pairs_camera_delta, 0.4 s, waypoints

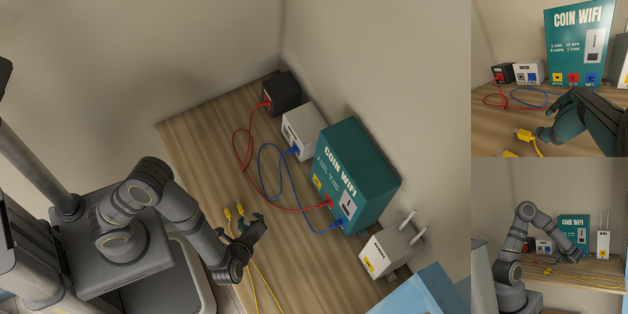R 37 169 1421, -22 -36 91, 95 -31 10, 14, tips 12 21 104, 12 58 105, 6 36 62. Base. Camera 2254, -4 -43 -90

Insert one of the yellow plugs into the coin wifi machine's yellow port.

position x=-19 y=-12 z=+57 rotation rx=+0.6 ry=-1.1 rz=-0.6 grip=-1 thumb thumb_x=+0 thumb_y=+0 thumb_z=+0 index index_x=+0 index_y=+0 index_z=+0 middle middle_x=+0 middle_y=+0 middle_z=-1
